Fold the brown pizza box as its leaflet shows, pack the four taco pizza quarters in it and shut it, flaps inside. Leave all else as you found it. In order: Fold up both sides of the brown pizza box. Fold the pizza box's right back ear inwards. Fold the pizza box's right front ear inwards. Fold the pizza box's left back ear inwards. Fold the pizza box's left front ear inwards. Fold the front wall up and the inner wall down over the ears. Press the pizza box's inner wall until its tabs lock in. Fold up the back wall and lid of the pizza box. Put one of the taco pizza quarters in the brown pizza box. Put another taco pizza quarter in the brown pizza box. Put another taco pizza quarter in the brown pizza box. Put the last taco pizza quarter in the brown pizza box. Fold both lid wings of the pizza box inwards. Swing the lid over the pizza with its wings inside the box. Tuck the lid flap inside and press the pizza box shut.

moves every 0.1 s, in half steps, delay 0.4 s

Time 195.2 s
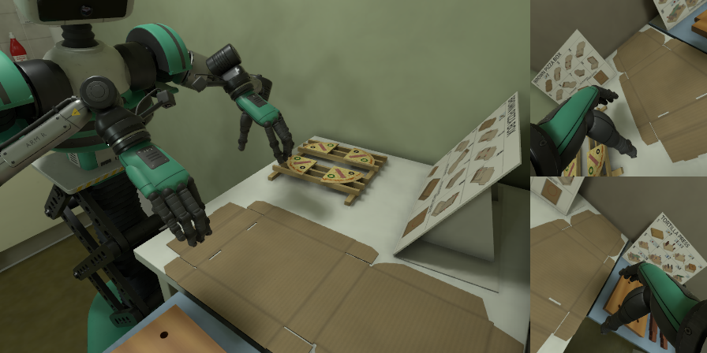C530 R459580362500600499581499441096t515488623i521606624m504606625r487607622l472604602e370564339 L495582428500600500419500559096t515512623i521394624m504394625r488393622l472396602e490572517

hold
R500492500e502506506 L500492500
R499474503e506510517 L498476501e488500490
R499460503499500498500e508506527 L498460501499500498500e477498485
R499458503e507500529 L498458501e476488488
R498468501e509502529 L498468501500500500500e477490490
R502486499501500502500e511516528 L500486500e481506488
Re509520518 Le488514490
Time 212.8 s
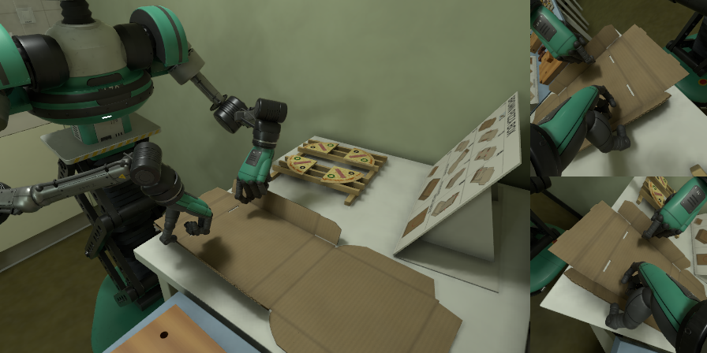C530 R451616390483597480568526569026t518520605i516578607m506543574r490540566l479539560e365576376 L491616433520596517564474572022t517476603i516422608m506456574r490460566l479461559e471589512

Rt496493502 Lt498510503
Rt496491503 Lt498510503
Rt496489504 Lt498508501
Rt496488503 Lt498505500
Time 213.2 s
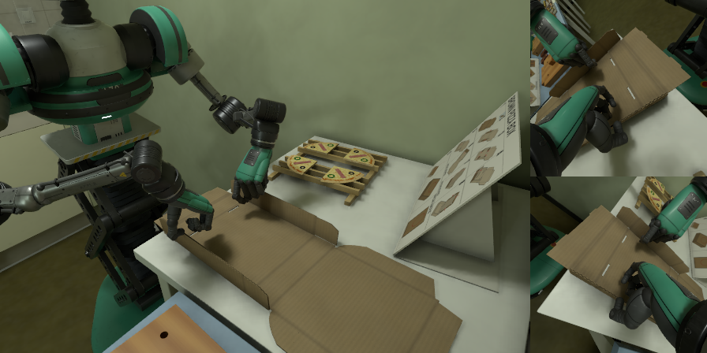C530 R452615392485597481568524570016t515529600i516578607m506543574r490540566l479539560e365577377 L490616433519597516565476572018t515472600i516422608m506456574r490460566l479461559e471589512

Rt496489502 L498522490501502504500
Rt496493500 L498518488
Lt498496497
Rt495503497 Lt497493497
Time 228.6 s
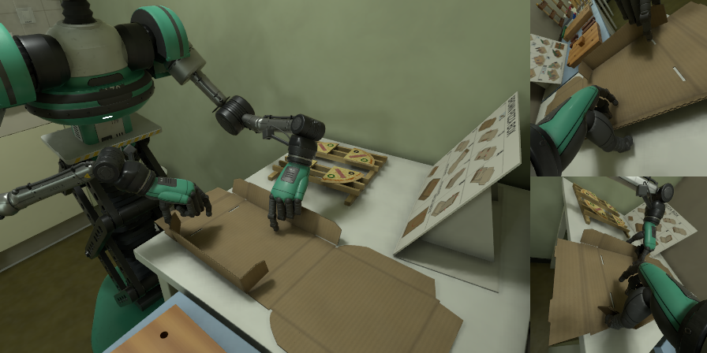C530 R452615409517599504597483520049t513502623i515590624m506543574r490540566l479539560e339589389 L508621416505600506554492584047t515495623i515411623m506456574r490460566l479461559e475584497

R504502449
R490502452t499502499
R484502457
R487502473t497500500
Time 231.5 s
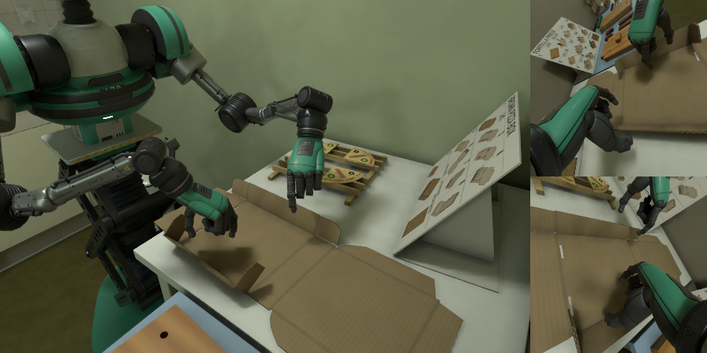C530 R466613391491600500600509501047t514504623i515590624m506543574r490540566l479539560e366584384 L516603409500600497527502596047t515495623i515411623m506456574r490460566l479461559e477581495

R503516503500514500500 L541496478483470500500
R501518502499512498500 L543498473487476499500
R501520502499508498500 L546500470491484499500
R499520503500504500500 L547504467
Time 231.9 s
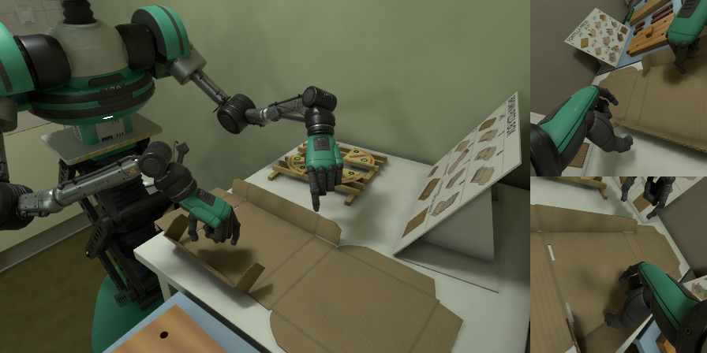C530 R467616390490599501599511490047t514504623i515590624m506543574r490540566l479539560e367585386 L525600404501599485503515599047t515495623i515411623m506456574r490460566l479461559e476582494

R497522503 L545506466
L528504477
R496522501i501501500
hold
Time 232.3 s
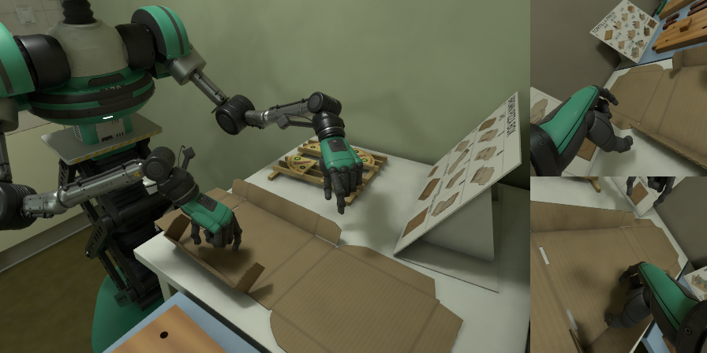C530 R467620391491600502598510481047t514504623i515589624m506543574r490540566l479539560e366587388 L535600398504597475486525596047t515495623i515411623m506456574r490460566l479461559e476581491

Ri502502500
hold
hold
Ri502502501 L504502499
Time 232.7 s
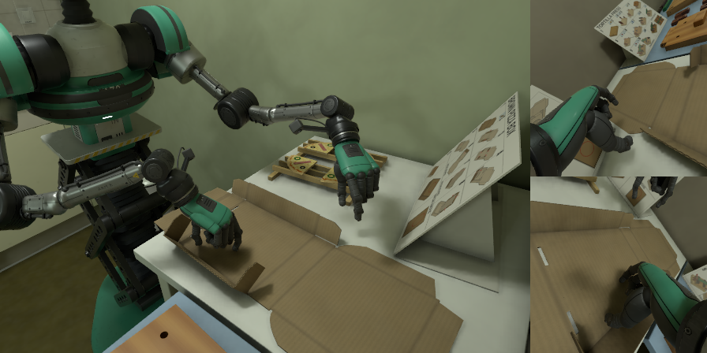C530 R468620391493600502598507480046t514504623i514588624m506543574r490540566l479539560e365588388 L541601394504597475485525596047t515495623i515411623m506456574r490460566l479461559e478575485

L506504498
hold
Rt501500500i502503502
hold
hold
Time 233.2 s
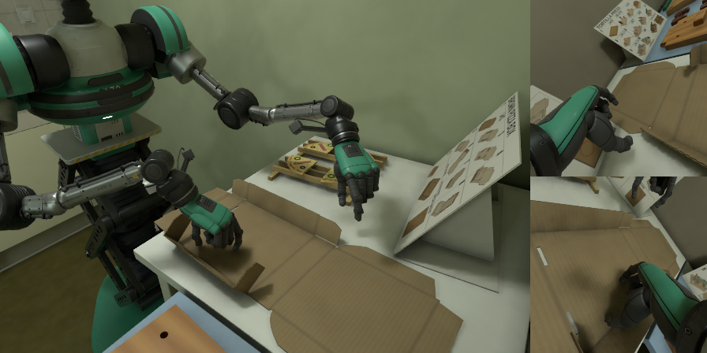C530 R468621391493600502598507480047t514504623i514588623m506543574r490540566l479539560e365588388 L541601394504597475485525596047t515495623i515411623m506456574r490460566l479461559e478575485

L502528495
Ri502504500 L501556491
Ri503504500 L501568491498498501500e496506501
L498562490e498506501
Ri503505500 L484540476
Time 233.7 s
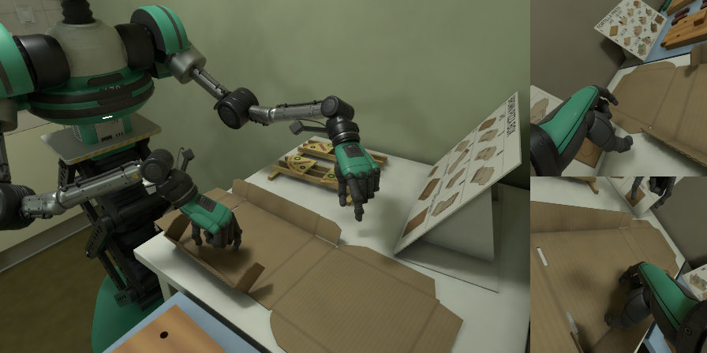C530 R468620391494600502598506480046t515504623i515588624m506543574r490540566l479539560e365588388 L541601394504597475485526596047t515495623i515411623m506456574r490460566l479461559e479574485

L466514455
L459500447
Ri502505500 L454500453t499500500
R497520503i502505500 L450502470e487516505
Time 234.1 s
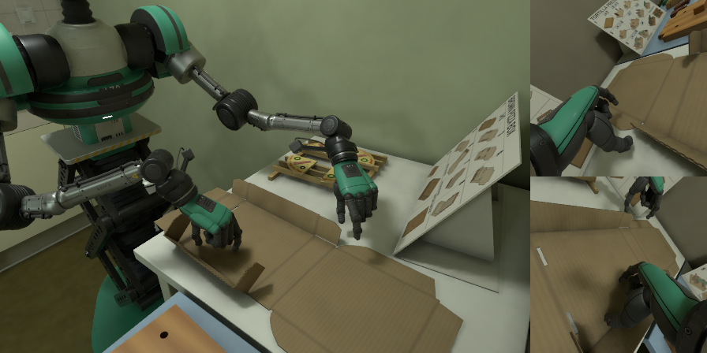C530 R468620391494600502598506480046t515504623i515588624m506543574r490540566l479539560e365588388 L541613392504597474484526595047t515495623i515411623m506456574r490460566l479461559e477575485

L444502489e495526532
L446502514501500502500t500500501e498532552
R497520503501498508500 L450504532e494536558
L464504546
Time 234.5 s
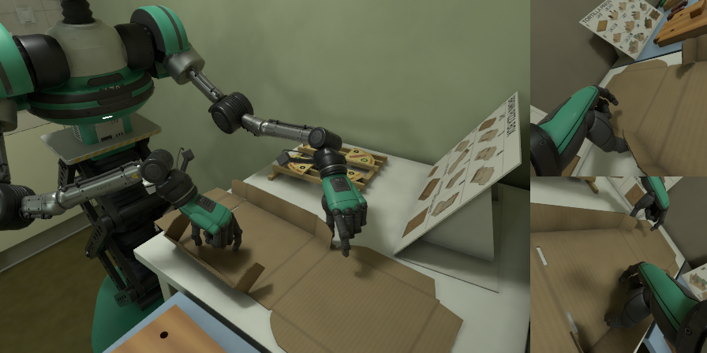C530 R468620391494600501598507480047t515504623i515588624m506543574r490540566l479539560e365588388 L532615383504597474485526595047t514496623i515411623m506456574r490460566l479461559e474577481

Ri501506501 L479504553
L501502553t501501500
L515502546
L515502528t501501499
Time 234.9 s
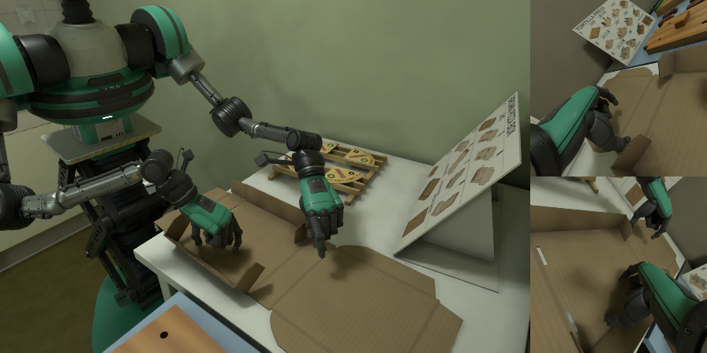C530 R468620391493600501598507480047t515504623i515589623m506543574r490540566l479539560e365588388 L520615384505597474485526595046t513495623i515411623m506456574r490460566l479461559e473583490

L507500506
Ri502506500 L491484482
L476464471t499502499
Ri502506499 L468444489500502500500t500501500
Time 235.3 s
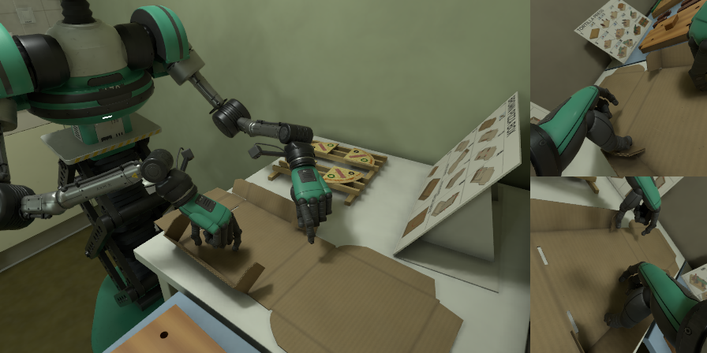C530 R467620391494600501598507480047t515504623i515589624m506543574r490540566l479539560e365588388 L518615395504597474484526595046t514495624i515411623m506456574r490460566l479461559e472587501

L465436520500504500500
L460456554503508501500
Rt499500500 L456482575504512500500
L452498587505514502500
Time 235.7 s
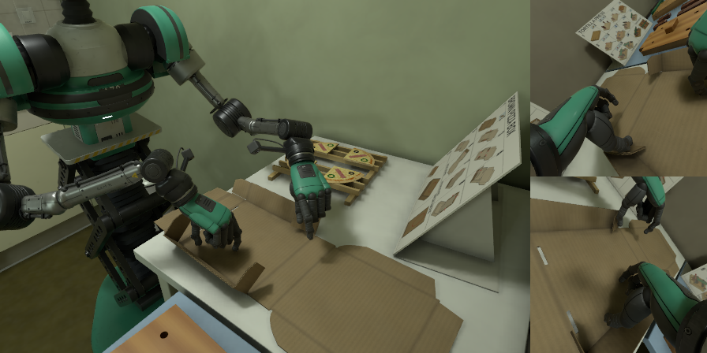C530 R467620391494600501598507480047t515504623i515589624m506543574r490540566l479539560e365588388 L516611393504597474484526595047t515495623i515411623m506456574r490460566l479461559e472587500

L451502589505516502500
L451504589505516502500
Ri501506501 L451504589505516502500e478500583
L451504589507516502500e476496582
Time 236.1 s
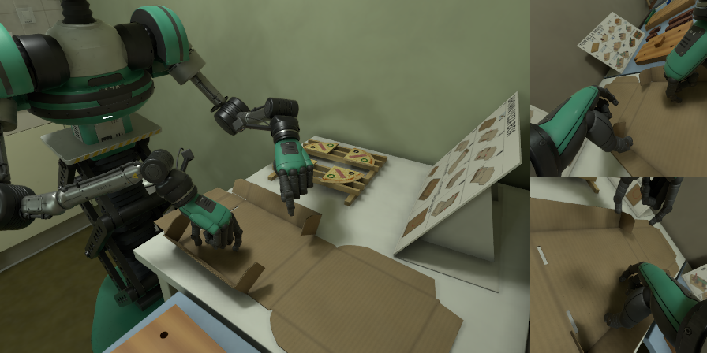C530 R467621391493600501598507480047t515504623i515589623m506543574r490540566l479539560e365588388 L507601403504597475490525596047t515496623i515411623m506456574r490460566l479461559e472588509

L451502589507516502500
L452504589505516502500
L456508581505514502500
L470530556505510502500
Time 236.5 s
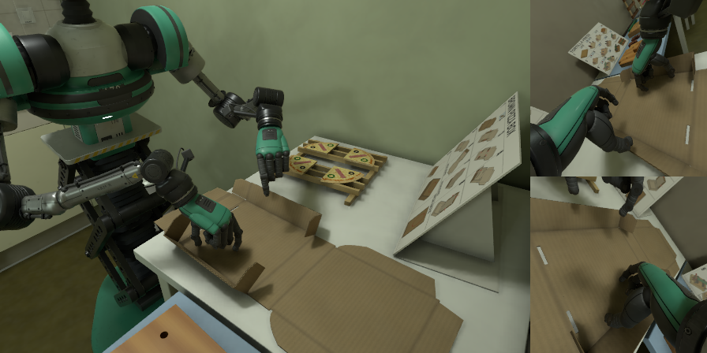C530 R467621391493600501598507480047t514504623i515589623m506543574r490540566l479539560e365588388 L496601422501598478500522598047t515496623i515411623m506456574r490460566l479461559e468590528

L485552529503506501500
L497568510
L499568498e473514502
L484544480
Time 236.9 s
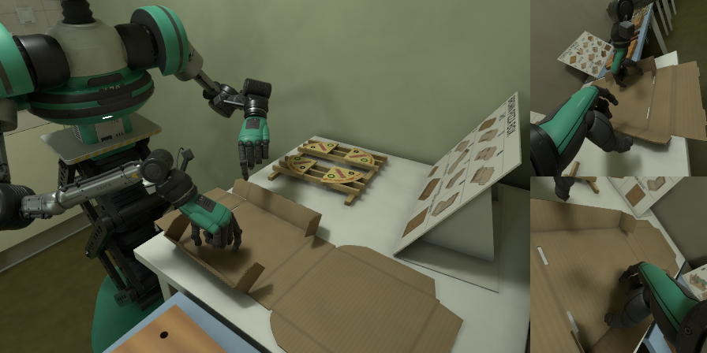C530 R467620391493600501598507480047t514504623i515589624m506543574r490540566l479539560e365588388 L485601441499598481511519598047t515496623i515411623m506456574r490460566l479461559e461586546

Ri502506500 L468516465
L460502457
L460500455t499500500
L467500453t500499500
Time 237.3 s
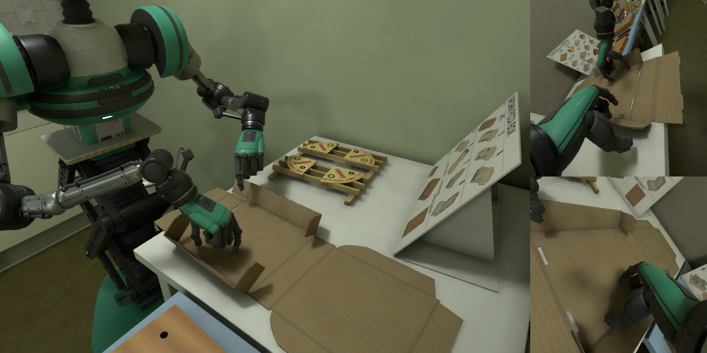C530 R467620391494600501598507480047t514504623i515589624m506543574r490540566l479539560e365588388 L482614445498598482513518598047t515496623i515411623m506456574r490460566l479461559e455587550

L479500450
L495500446
L512500446t501499500
L532502454
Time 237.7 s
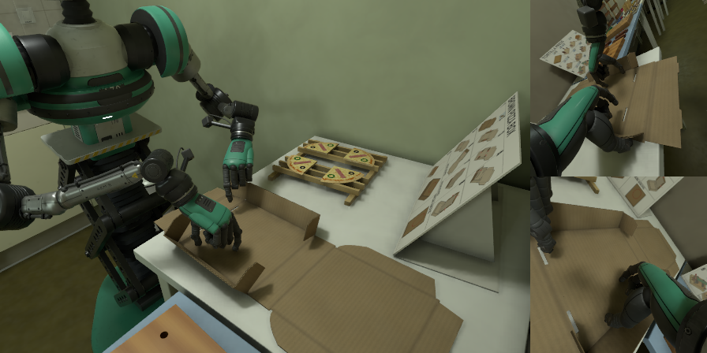C530 R467620391494600501598507480047t514504623i515589624m506543574r490540566l479539560e365588388 L474616437498598483513517598048t514496623i515411623m506456574r490460566l479461559e454591545

L547502465t500499500
L551502483e516498475
L549500500t499499500e513496489
L546500515
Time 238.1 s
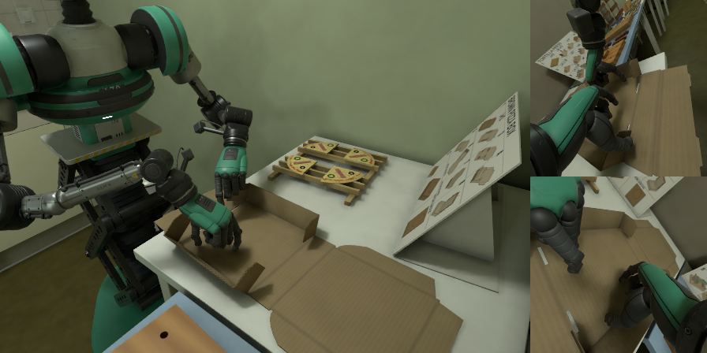C530 R467620391494600501598507480047t514504623i515589624m506543574r490540566l479539560e365588388 L472615426498598483513517598047t515496623i515411623m506456574r490460566l479461559e456594534

L544502520
L528502513t498501500
L510500503
L486490486t498502500
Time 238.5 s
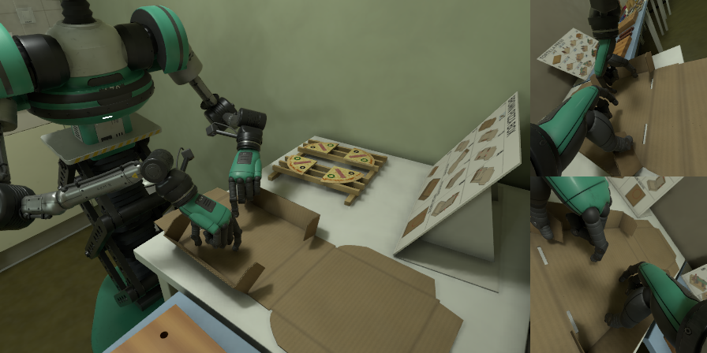C530 R467620391494600501598507480047t514504623i515589624m506543574r490540566l479539560e365588388 L482616422497598483513518598046t516495623i515411623m506456574r490460566l479461559e460594529

L472478472t497502500
L469464458
L476458454t500501500
L486472469t502500500
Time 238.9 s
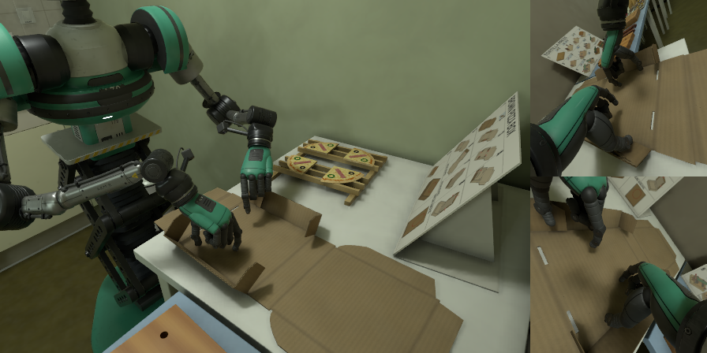C530 R467620391494600501598507480047t514504623i515589624m506543574r490540566l479539560e365588388 L487615425497598482513518598046t515494623i515411623m506456574r490460566l479461559e462593530

L496490489
hold
hold
L504502499
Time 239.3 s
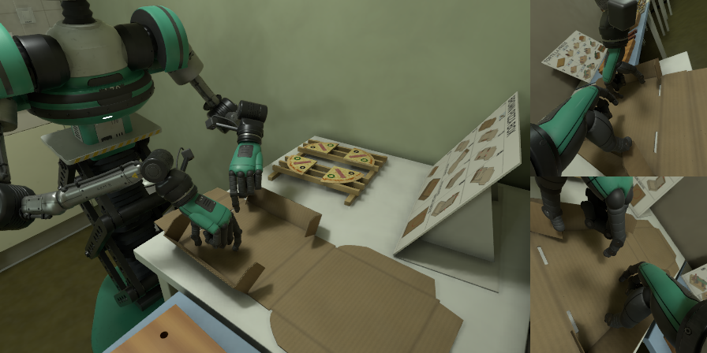C530 R467620391494600501598507480047t514504623i515589624m506543574r490540566l479539560e365588388 L481608417498598482513518598047t513496623i515411623m506456574r490460566l479461559e464593523

hold
hold
hold
L528496506507514497500
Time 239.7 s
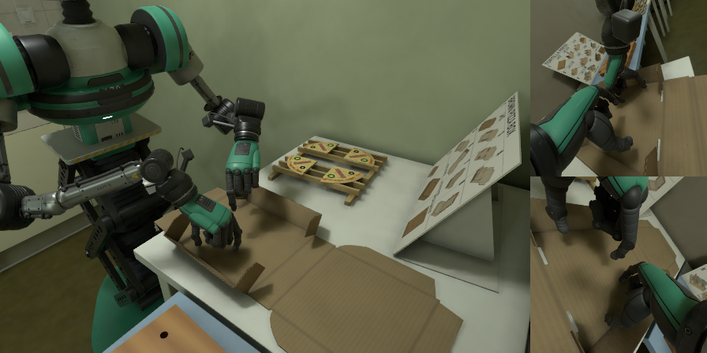C530 R467620391493600501598507480047t514504623i515589624m506543574r490540566l479539560e365588388 L480607416498598482513518598047t515496623i515411623m506456574r490460566l479461559e464593522

L552492514514526497500
Ri502506500 L562488517516528496500
L561490515518528495500
L559492510517530494500
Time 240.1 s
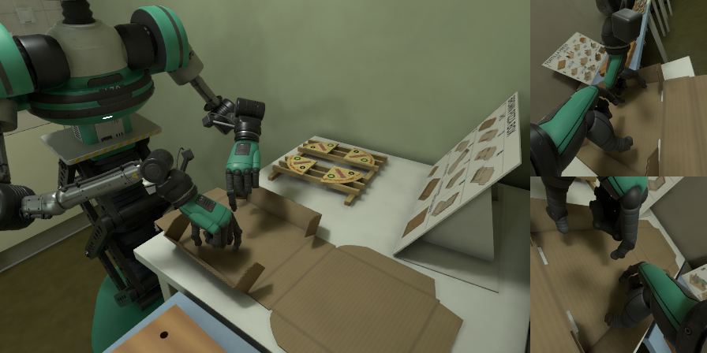C530 R467620391494600501598507480047t514504623i515589624m506543574r490540566l479539560e365588388 L480607416498598482513518598047t515496623i515411623m506456574r490460566l479461559e464593522

L558494501515530494500
L558498489513530495500
L555504475511530494500
L550508468511530494500
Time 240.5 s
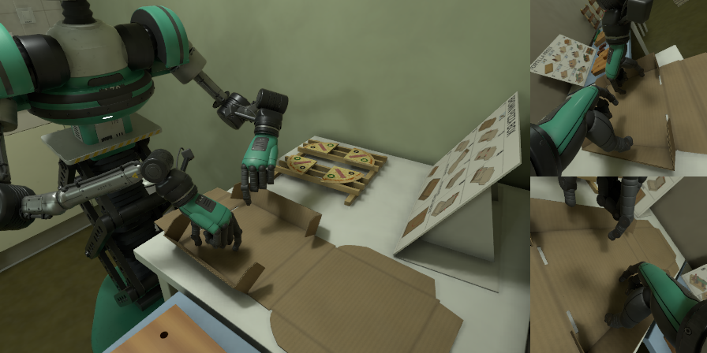C530 R467620391493600501598507480047t514504623i515589624m506543574r490540566l479539560e365588388 L492605420499600494533506594047t515496623i515411623m506456574r490460566l479461559e474587517

L546514470511528494500
L534530476507520495500
L521548488503510497500
L509560495
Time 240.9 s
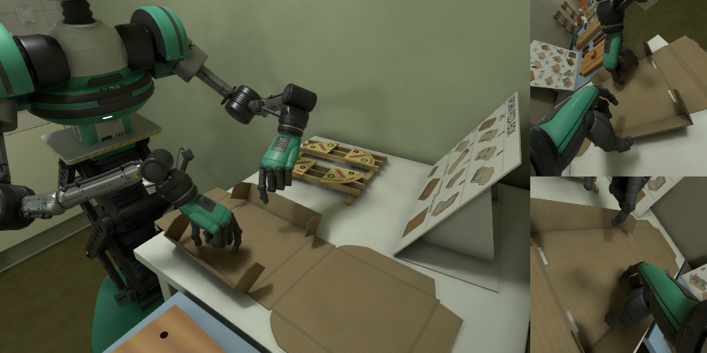C530 R467620391493600501598507480047t514504623i515589624m506543574r490540566l479539560e365588388 L503604418502600503553496585047t515496623i515411623m506456574r490460566l479461559e482578505

L501560497
L488542485
L479518472
L475506469
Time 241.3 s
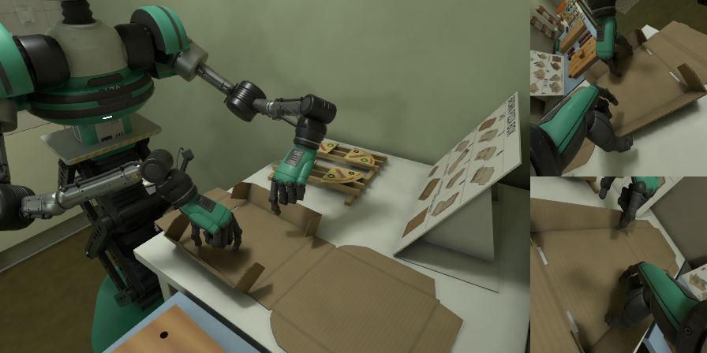C530 R467620391494600501598507480047t514504623i515589624m506543574r490540566l479539560e365588388 L510610414506599508565489575047t515496623i515411623m506456574r490460566l479461559e484573495

L474506471t499499500
L483516483
L493524494
Ri501506500 L497530499
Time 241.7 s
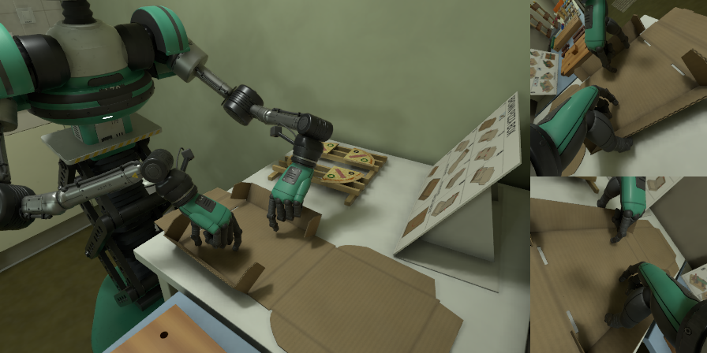C530 R467620391493600501598507480047t514504623i515589624m506543574r490540566l479539560e365588388 L508619411507599508565489575048t515496623i515411623m506456574r490460566l479461559e482575493

L496532501t499498500i500500501
L496532501t499497500
L498532501
Ri502504500 Li500498501
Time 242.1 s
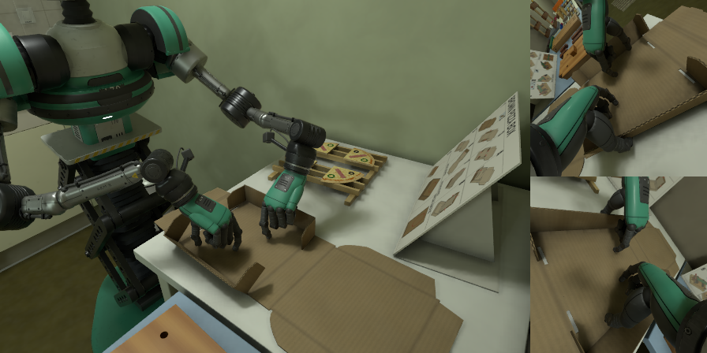C530 R467620391493600501598507480047t514504623i515589624m506543574r490540566l479539560e365588388 L504621407507599508565489575048t514497623i515411623m506456574r490460566l479461559e480576491

Lt500496499
R501516504503502507500t501501498i502499496 Lt500495499i500497501
R507500519503514507500t501505493i501491488
R513480536503528507500t502511484i502487485 Lt500495499
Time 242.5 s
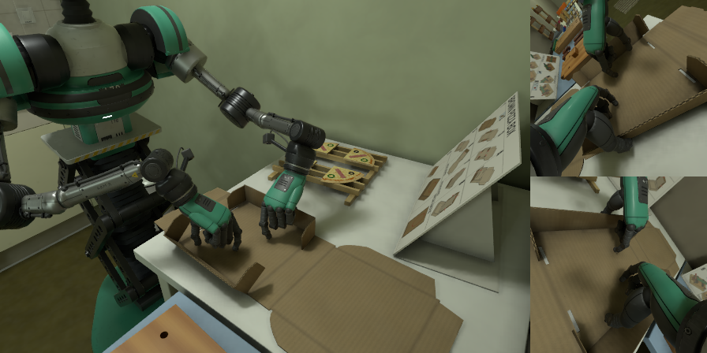C530 R467620391493600501598507480047t514504623i514590624m506543574r490540566l479539560e365588388 L504621407506600505565492575048t513498623i515412623m506456574r490460566l479461559e480577492

R519460540501536504500t501512493i500494500m500500499l500500499 Lt499494499i500496501
R516456541499538503500t500515496i501488498m500500497r500500498l500500498
R504464545497536499500t499500496i500498496m501500500r499500500l501500500 Lt499494500
R488478552496534495500t500501500i501495497m501500500r500500499l501500500e512508521 Li500496501
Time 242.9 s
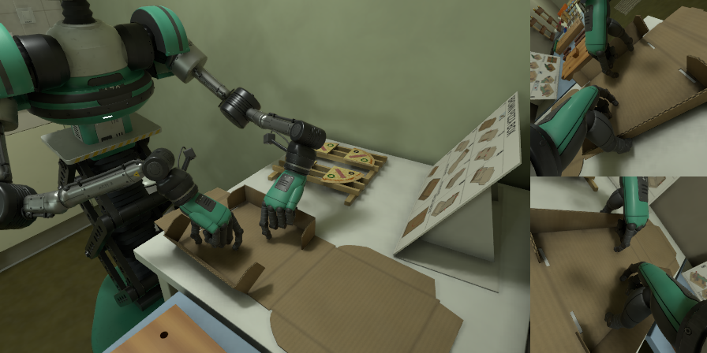C530 R467621393492600502597508475044t515506621i515587619m506543574r490540566l479539560e366588389 L504621407505600505565493575048t513497623i515412623m506456574r490460566l479461559e480577492

R460498562489530489500t501510497i501490497m500500498r500501498l500500498e481516518
R436514574485526484500t501498497i500503498m499500501r500500501l500500501e455528523
R425522578483526483500t500502498i500498497m499500500r499500500l499500500 Li500496501
R422522577483526483500t500491497i499509498m500500502r500500502l500500502 Li500495501
